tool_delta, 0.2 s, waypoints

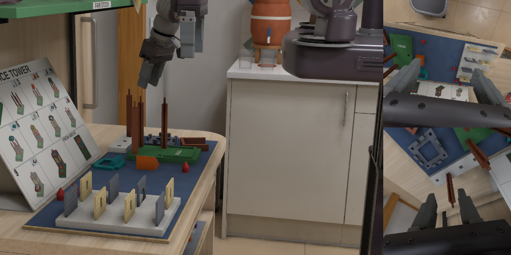R -117 274 1592, -29 94 18, -53 0 -85, 40. L 4 139 1232, 0 100 0, -19 0 -98, 94. Base. Camera 467, 1 25 97, 100 -2 0

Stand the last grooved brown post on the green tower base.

R482499506494500482500 L500500500 B500500500
